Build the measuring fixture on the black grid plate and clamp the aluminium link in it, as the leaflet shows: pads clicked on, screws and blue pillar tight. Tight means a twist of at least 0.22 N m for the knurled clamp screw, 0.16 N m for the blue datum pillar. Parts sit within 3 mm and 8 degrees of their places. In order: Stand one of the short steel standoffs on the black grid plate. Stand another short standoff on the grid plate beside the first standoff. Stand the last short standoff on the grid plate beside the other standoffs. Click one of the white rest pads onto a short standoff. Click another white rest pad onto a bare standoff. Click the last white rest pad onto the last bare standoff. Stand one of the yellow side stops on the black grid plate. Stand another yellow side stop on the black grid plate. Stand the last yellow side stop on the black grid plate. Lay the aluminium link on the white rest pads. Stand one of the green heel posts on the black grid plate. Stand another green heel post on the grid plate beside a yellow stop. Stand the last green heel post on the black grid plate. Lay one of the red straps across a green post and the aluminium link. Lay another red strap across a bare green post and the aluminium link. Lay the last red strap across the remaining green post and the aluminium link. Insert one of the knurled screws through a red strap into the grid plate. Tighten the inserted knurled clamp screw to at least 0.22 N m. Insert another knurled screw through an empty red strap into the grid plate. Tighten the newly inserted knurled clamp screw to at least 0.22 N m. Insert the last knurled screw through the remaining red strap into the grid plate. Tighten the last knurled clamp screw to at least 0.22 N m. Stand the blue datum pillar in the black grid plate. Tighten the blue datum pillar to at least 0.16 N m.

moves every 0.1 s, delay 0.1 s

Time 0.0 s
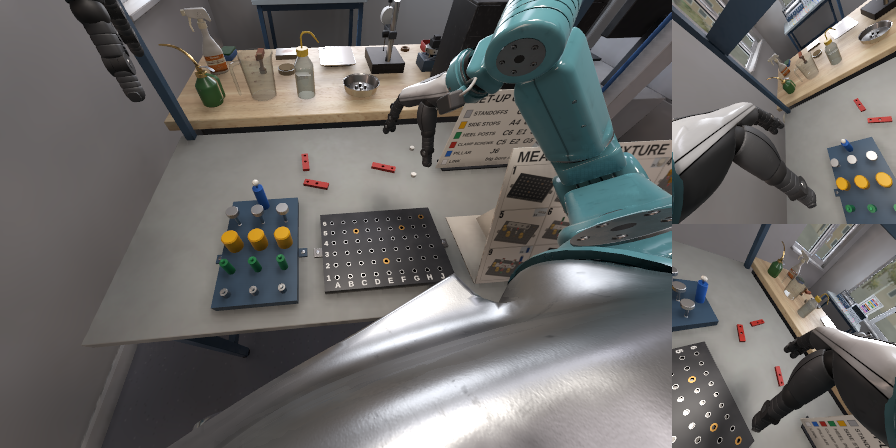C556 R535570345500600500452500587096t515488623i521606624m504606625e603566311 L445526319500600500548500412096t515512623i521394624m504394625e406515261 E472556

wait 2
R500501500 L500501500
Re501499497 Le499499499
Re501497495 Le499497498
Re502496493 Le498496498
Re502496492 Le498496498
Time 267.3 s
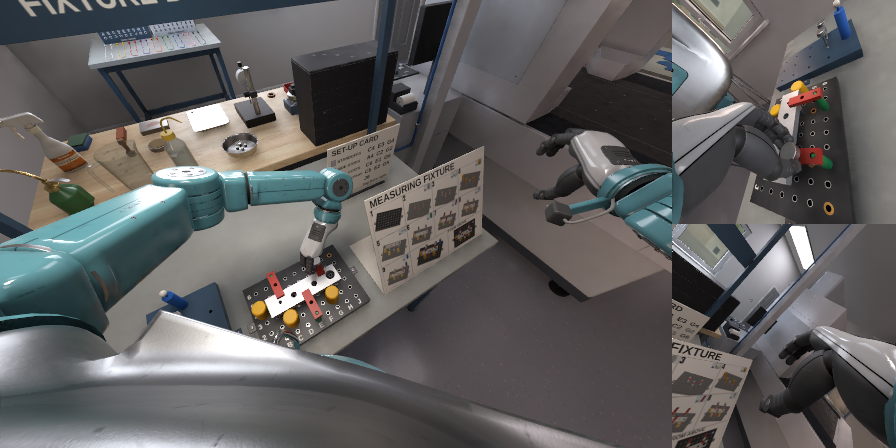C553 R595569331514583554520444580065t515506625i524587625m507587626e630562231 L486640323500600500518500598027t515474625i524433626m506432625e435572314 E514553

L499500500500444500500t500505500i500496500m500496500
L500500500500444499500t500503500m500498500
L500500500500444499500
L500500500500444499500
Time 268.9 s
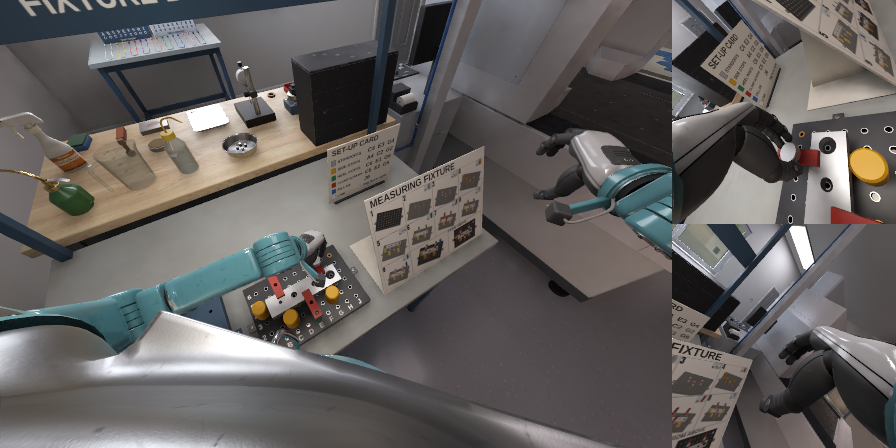C553 R595569331514583554520444580065t515506625i524587625m507587626e630562231 L486640323501600499477500403033t515478625i524430625m506429625e413602271 E514553

hold
hold
Lt500497499i500499500
L501500500500501501500t500493499i500503500m500505500
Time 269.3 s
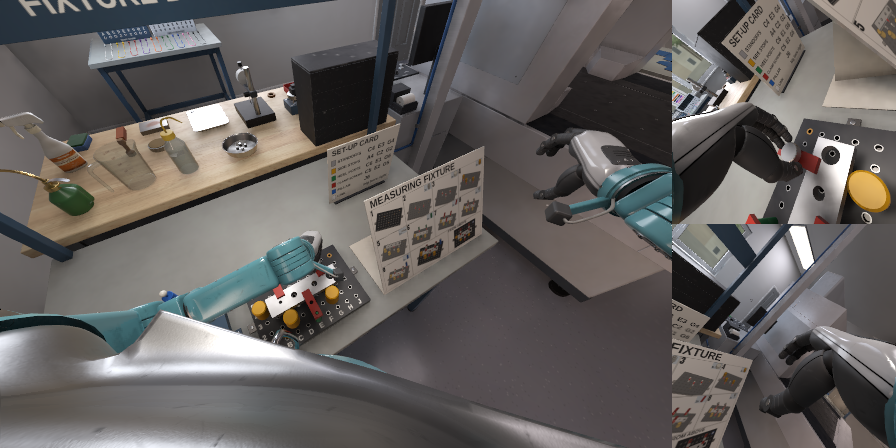C553 R595569331514583554520444580065t515506625i524587625m507587626e631562231 L486640323501600500495500400033t515478625i524430625m506429625e419605268 E514553

hold
L500501500500502500500t500496500i500503500m500505500
Lt500502500i500503500m500505500
L500500500500503500500i500503501m501500500
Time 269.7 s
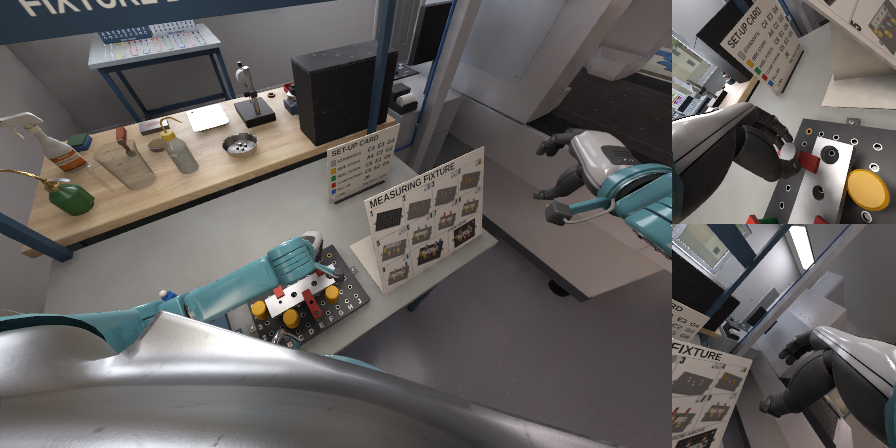C553 R595569331514583555520444580065t515506625i524587625m507587626e630562231 L486640323500600500493500400025t515474624i524433625m506434625e418605268 E514553

L500500500500507500500i500504501
L500500500500525500500i500505500e474485513
L500500500500544500500t500495499i500502499m500503499
L500500499499554500500t501489498i499504498m499507498
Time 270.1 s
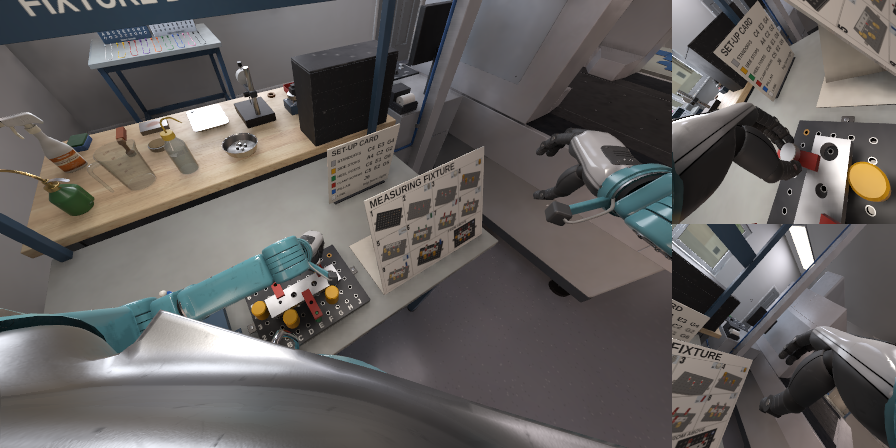C553 R595569331514583554520444580065t515506625i524587625m507587626e630562231 L486640323499600500469500405026t515476624i524435626m507434625e408599273 E514553

L500500499499556500500t501484496i499507497m499509497
L500500499499555499500i499508497
L500500499499554499500t501486496e487459537
L500500499499552499500e498458543
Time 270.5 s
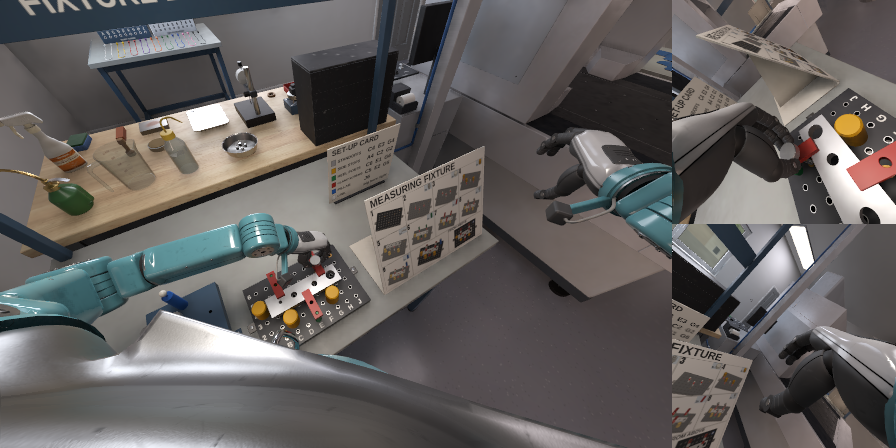C553 R595569331514583554520444580065t515506625i524587625m507587626e630562231 L486640323499600500415499448022t515473624i524436625m506436625e399587283 E514553

L499500500499551499500i499507498m500508497e509463542
L499499501499551500500
L499499501499554500500
L499499500499556499500
